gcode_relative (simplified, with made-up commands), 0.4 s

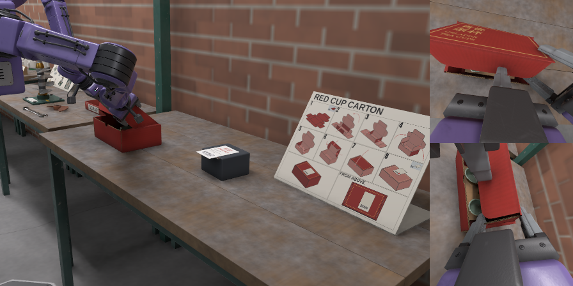R 507 -49 140, 58 63 -52, 68 -2 73, 74. L 470 34 153, 64 -1 -76, -2 -100 0, 0. Base. Camera -185 -1387 509, 60 74 -31, 78 -63 2

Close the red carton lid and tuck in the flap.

T1 G91 G1 X0.3 Y0.1 Z0.0 A-1.4 B0.2 C1.0 S89.0
T2 G91 G1 X-2.2 Y-0.4 Z1.0
